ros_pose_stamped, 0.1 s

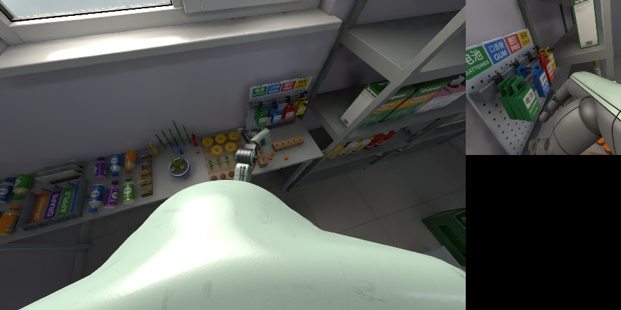R 613 -206 1009, 81 9 -59, 15 -99 6, 17, tips 20 30 149, 20 80 150, 8 52 89, -13 49 79. Base. Camera 96 -9 1679, 50 -7 -87, -14 -99 0
pose: {position: {x: 0.6132, y: -0.2060, z: 1.0092}, orientation: {x: -0.887, y: -0.081, z: -0.455, w: 0.008}}
gripper: {position: 0.0171}
thumb: {thumb_x: 0.0195, thumb_y: 0.0300, thumb_z: 0.1486}
index: {index_x: 0.0202, index_y: 0.0805, index_z: 0.1498}
middle: {middle_x: 0.0076, middle_y: 0.0519, middle_z: 0.0891}
ring: {ring_x: -0.0135, ring_y: 0.0488, ring_z: 0.0795}
base: {forward: 0.0000, left: 0.0000, turn_left: 0.000}

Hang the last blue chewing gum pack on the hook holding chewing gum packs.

pose: {position: {x: 0.6128, y: -0.1469, z: 0.9952}, orientation: {x: -0.897, y: -0.108, z: -0.429, w: 0.014}}
gripper: {position: 0.0113}
thumb: {thumb_x: 0.0195, thumb_y: 0.0310, thumb_z: 0.1486}
index: {index_x: 0.0202, index_y: 0.0815, index_z: 0.1497}
middle: {middle_x: 0.0076, middle_y: 0.0529, middle_z: 0.0901}
ring: {ring_x: -0.0135, ring_y: 0.0479, ring_z: 0.0795}
